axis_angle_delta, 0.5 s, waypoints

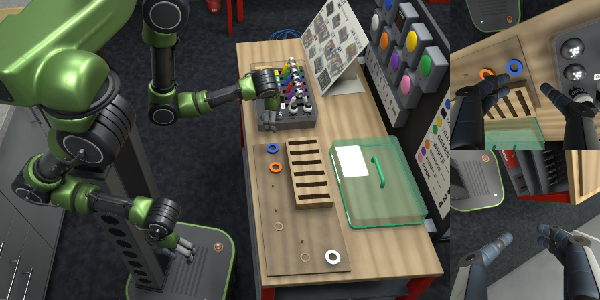R 169 -226 957, 35 -2 -94, 94 -4 35, 40, tips 0 -29 145, 12 28 146, -12 28 146. L 368 342 971, 9 -12 -99, 16 98 -11, 50, tips 0 34 146, 12 -33 147, -12 -33 146. Base. Camera 468 -673 2077, -18 60 -78, 98 21 -6

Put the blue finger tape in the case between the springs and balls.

right position: 0.0 0.1 0.0; gripper: 4.0; thumb: 0.0 0.0 0.0; index: 0.0 0.0 0.0; middle: 0.0 0.0 0.0
left position: 0.2 -4.3 -6.1; rotation: 0.65 0.66 0.37 8.8; gripper: 5.0; thumb: 0.0 0.0 0.0; index: 0.0 0.0 0.0; middle: 0.0 0.0 0.0
